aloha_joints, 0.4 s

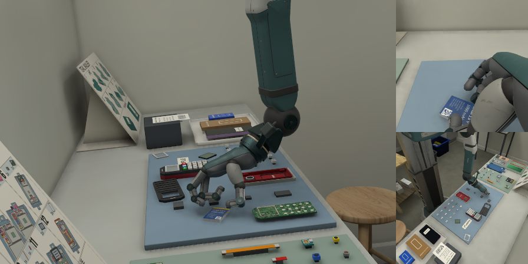R joints -25 101 83 -58 54, 518 249 830, 19 62 -76, 96 -27 2, 26, tips 16 18 107, 16 75 108, 6 44 75. Torso joints 951. Camera 462 1191 1249, 8 -96 -26, -99 -5 -9
[-0.428, 1.760, 1.455, -1.004, 0.936, 0.28, 0.016, 0.018, 0.107, 0.016, 0.075, 0.108, 0.006, 0.044, 0.075, 0.951]

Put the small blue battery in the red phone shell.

[-0.424, 1.776, 1.439, -1.003, 0.941, 0.28, 0.016, 0.018, 0.107, 0.016, 0.076, 0.108, 0.006, 0.044, 0.075, 0.951]
